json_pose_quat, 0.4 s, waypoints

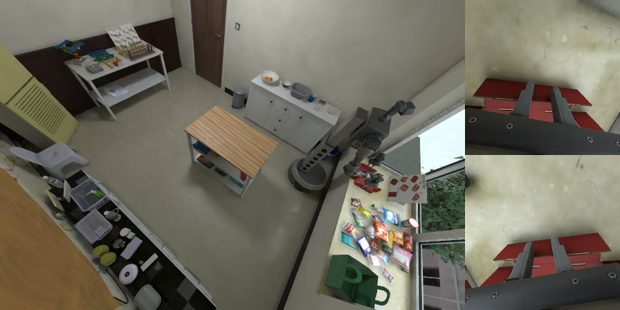R 482 -155 678, 19 -5 -98, -98 -2 -19, 30. L 478 209 677, 19 6 -98, 98 1 19, 30. Base. Camera -522 -1715 2180, -24 50 -83, 80 59 12
{"right": {"position": [0.482, -0.155, 0.678], "rotation": [0.048, -0.708, 0.699, -0.086], "gripper": 0.030}, "left": {"position": [0.478, 0.209, 0.677], "rotation": [0.047, 0.698, 0.710, 0.085], "gripper": 0.030}, "base": [0.000, 0.000, 0.000]}

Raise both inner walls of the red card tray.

{"right": {"position": [0.486, -0.205, 0.656], "rotation": [0.003, -0.721, 0.692, -0.039]}, "left": {"position": [0.479, 0.261, 0.655], "rotation": [0.001, 0.710, 0.703, 0.036]}}
